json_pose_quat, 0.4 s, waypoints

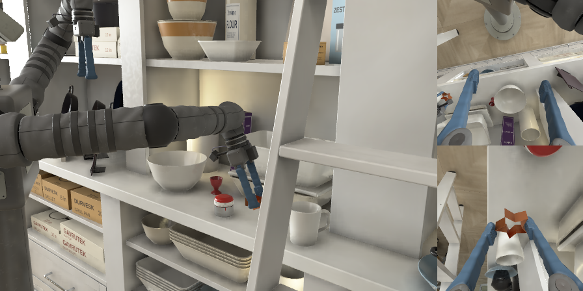R 717 -103 97, 29 -22 -93, 62 79 0, 59. L 259 221 444, 0 0 -100, -20 98 0, 124. Camera 283 -1184 534, 27 93 -23, 96 -28 0
{"right": {"position": [0.717, -0.103, 0.097], "rotation": [0.176, 0.320, 0.929, -0.059], "gripper": 0.059}, "left": {"position": [0.259, 0.221, 0.444], "rotation": [0.001, 0.103, -0.995, 0.001], "gripper": 0.124}}

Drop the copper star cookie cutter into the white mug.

{"right": {"position": [0.772, -0.157, 0.163], "rotation": [0.184, 0.247, 0.950, -0.045], "gripper": 0.045}}
